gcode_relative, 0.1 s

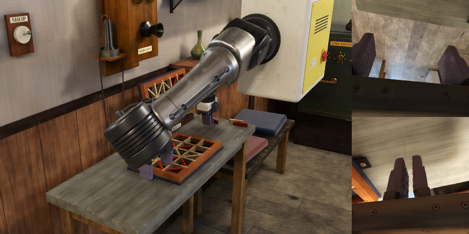R 390 -281 63, 0 -13 -99, 2 -99 13, 11. L 260 300 139, 0 -1 -100, 1 -100 1, 94. Camera -315 1119 668, 49 -80 -35, -85 -53 -1

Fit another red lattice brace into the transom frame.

T1 G91 G1 X5.5 Y-23.1 Z-0.1 A-0.5 B0.1 C-3.9 S10.5
